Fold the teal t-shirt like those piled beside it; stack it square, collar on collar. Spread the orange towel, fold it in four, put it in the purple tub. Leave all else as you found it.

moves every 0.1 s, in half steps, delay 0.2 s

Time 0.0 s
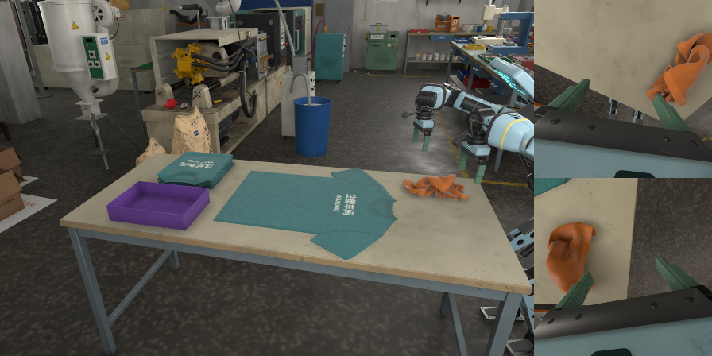C525 R673659661500600501500499600110e724614719 L684655570500600500499500600110e716610502

hold
L492488500500502502500
L480470499502504508500
L470454500503506512500
L464446500503506514500
L460440500503508516500
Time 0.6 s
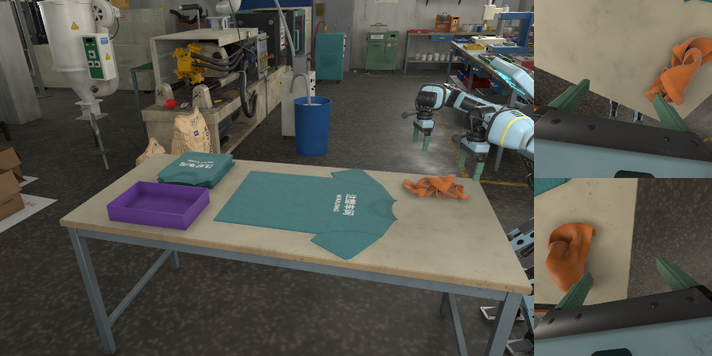C525 R673659662501600501500499600110e724614719 L681649570495600501502499600110e717609502

L456432500503508518500
L452426500503510520500e512468509
L450422499505510522500
L448418499505510522500
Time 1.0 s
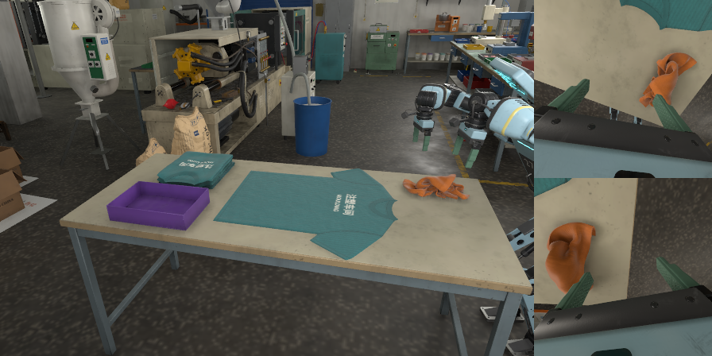C525 R673659662501600501500499600110e724614719 L671634570482598504509498600110e718603505

L446416499505510522500
L444412499505510524500
L444412499505510524500
L444412501505512524500e507468528
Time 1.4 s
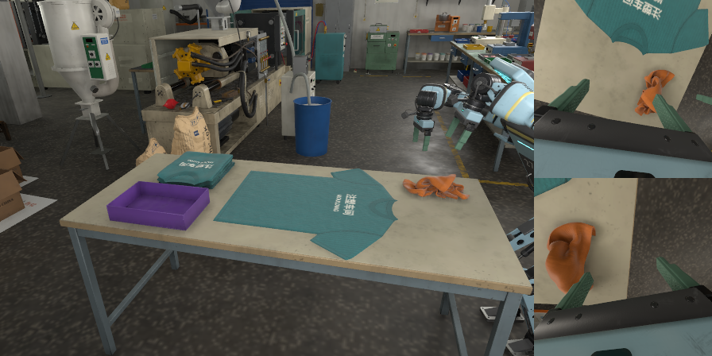C525 R673659662501600501500499600110e723614719 L659616569467594510517496598110e719598509

L444412501505512524500
L446414499505510524500
L448416501505510522500
L452420502503510522500
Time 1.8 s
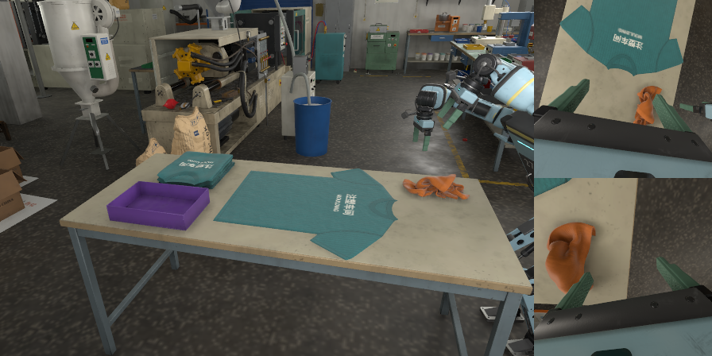C525 R673659662500600501500499600110e723614719 L647597569452586516526496596110e720591516

L452424500503508522500
L456430500503508518500
L460434502503508518500
L464444502503506516500
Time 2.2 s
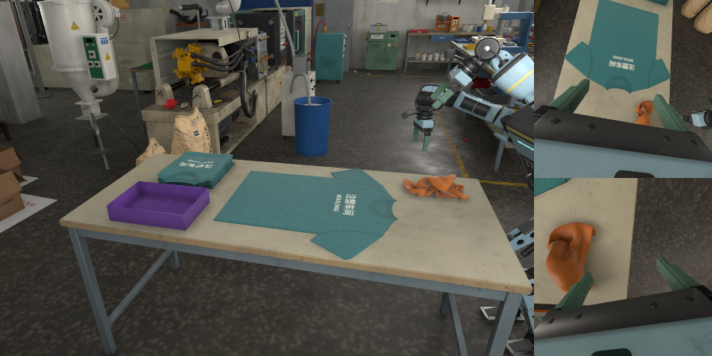C525 R673659661501600501500499600110e723614719 L637580569441578522534498594110e720587527

L470454500503504512500
L478466499501504510500
L488480499
hold
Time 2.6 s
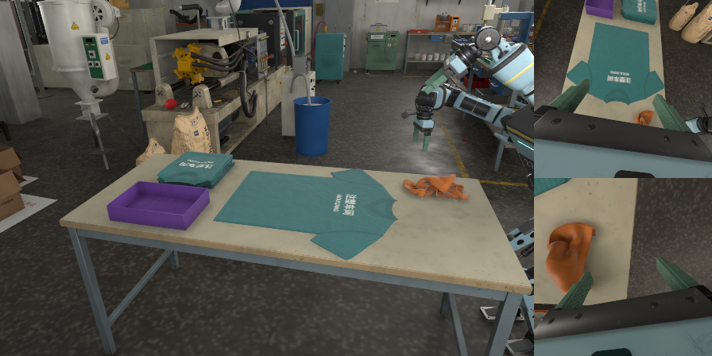C525 R673659662501600501500499600110e723614719 L631570569435571527538500592110e722582542

hold
hold
hold
hold
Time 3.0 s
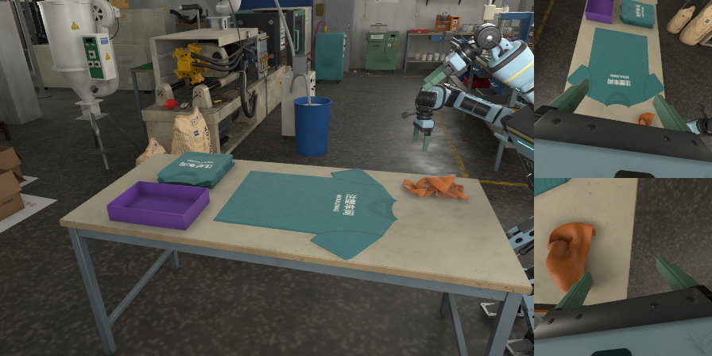C525 R673659661501600501500499600110e723614719 L630569569435571527538500592110e722582545

B499496500
B496491500
B493485500
B491479500
B489474500
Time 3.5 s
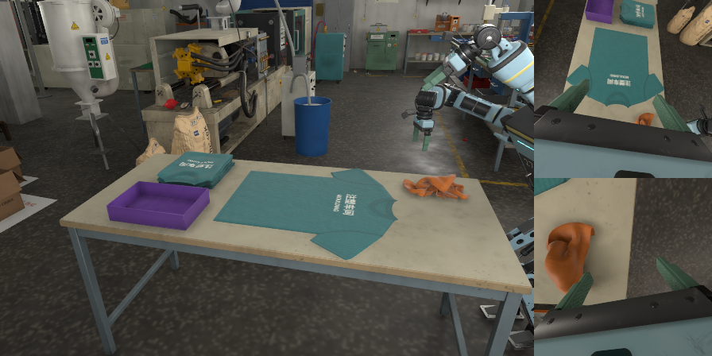C525 R674659664501600501500499600110e725614722 L631569571435571527538500593110e724582549

L500500502 B487471500
B486468500
B486466500
B485465500
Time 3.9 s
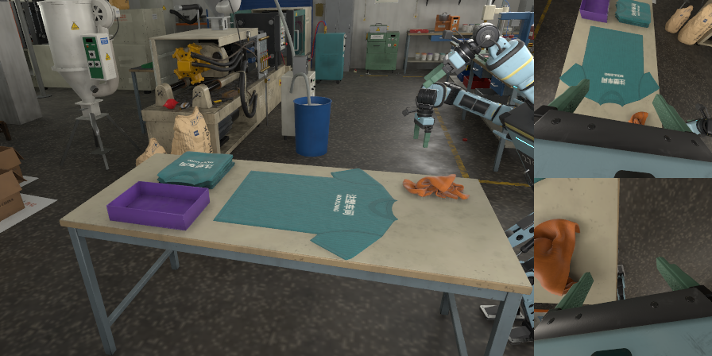C525 R679659676501600501500499600110e730614735 L636569583435571527538500592110e729582561

B485465500
B486466500
B487469500
B488473500
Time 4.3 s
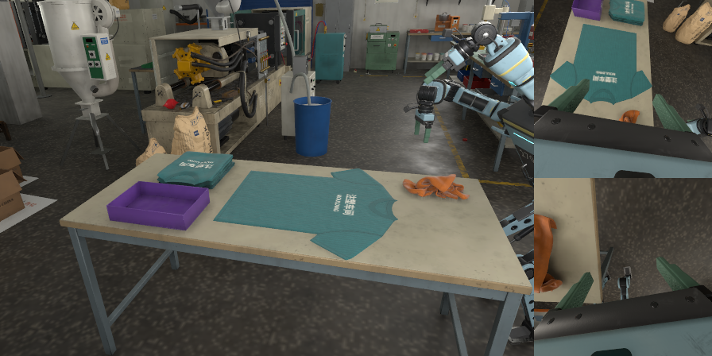C525 R686659691500600501500499600110e737614750 L643569599435571527538500592110e736582576

B490477500
B492482500
B494487500
B497492500
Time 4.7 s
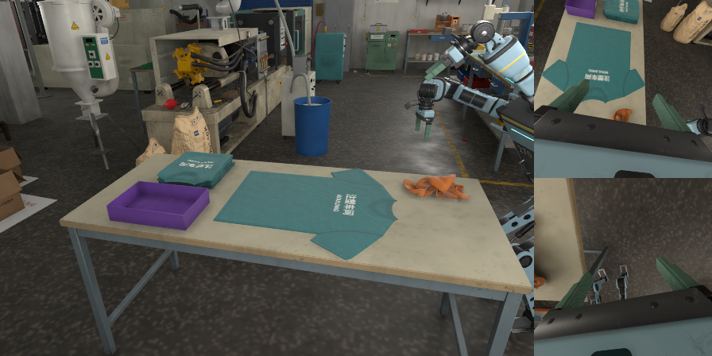C525 R691659703500600501500499600110e742614760 L648569610435571526538501593110e740582587

B499497501
B500498504
B501495509
B501492514
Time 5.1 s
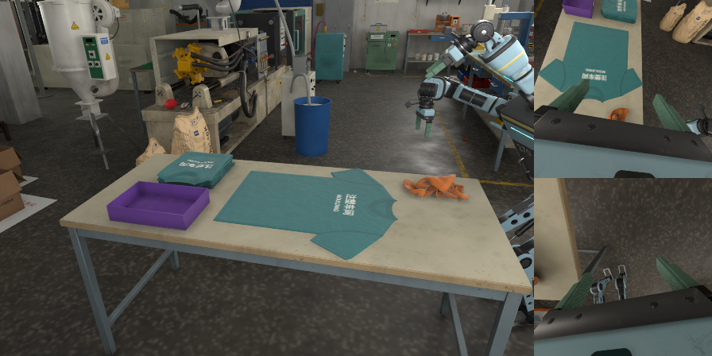C525 R692659705500600501500499600110e742614762 L649569613435571526538501593110e742582589

B500488519
B500485523
B500482528
B500480533
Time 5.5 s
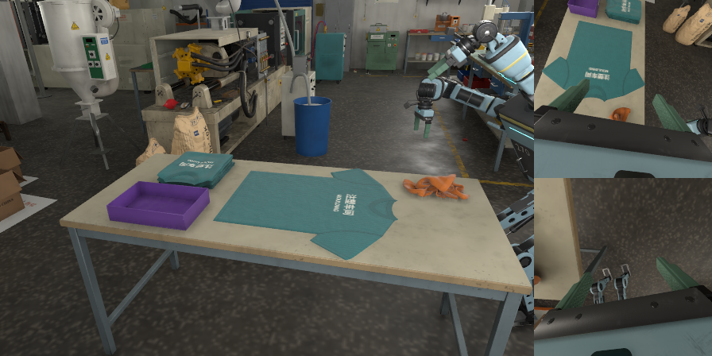C525 R689659703501600501495499600110e735614762 L651569608433571523533500594110e745582589

B501478537
B501475542
B501473545
B501471549
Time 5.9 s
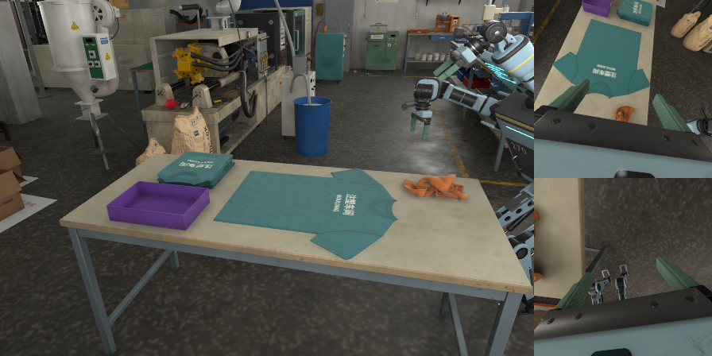C525 R684659697500600501485499599110e723614761 L655569600431571516523500597110e751582590

B502469552
B502467555
B502465558
B502464560
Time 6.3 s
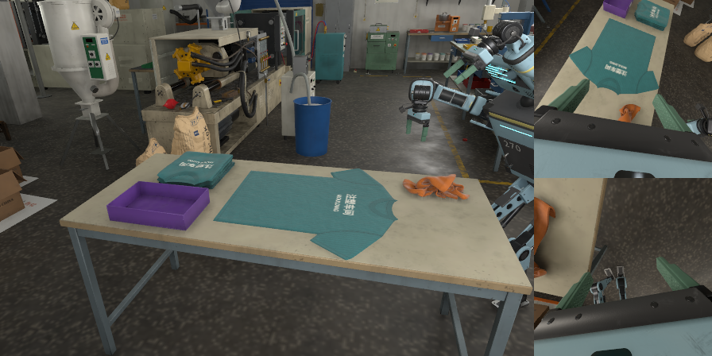C525 R676659687500600501468499595110e705614758 L665569586429571504506500600110e760582593

B502463562
B502463562
B502462563
B502461565
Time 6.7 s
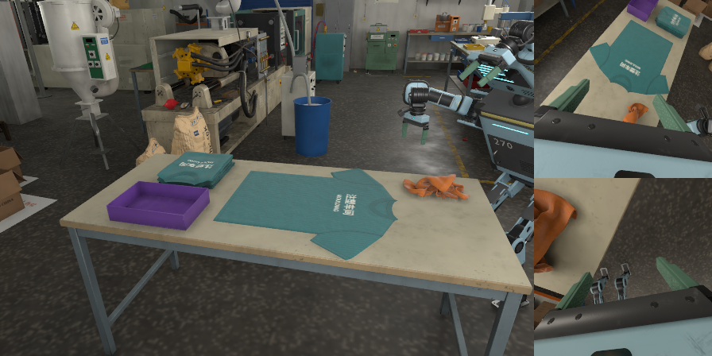C525 R670659677500600501453499588110e685614750 L676569575430571493490500599110e770582598

B502461565
B503460566
B503461565
B502462565
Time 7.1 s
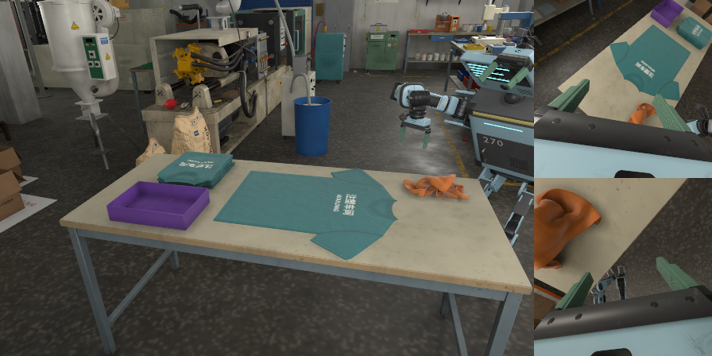C525 R666659663500600501437499577110e666614737 L692569564433571479470500596110e779582606

B502462563
B502463561
B502464560
B502466557
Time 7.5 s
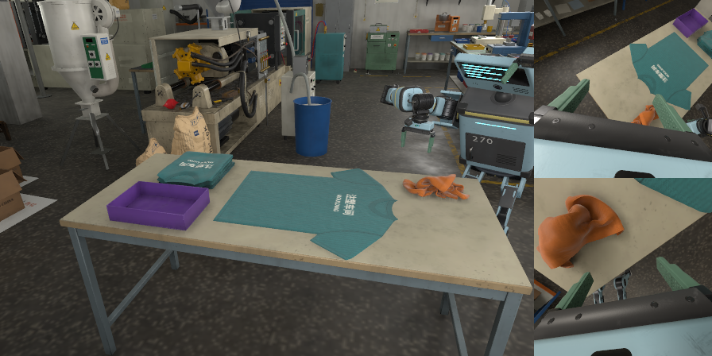C525 R665659649500600501423499563110e650614722 L709569557438571466452500588110e787582614

B502468554
B502469552
B501471549
B501473545
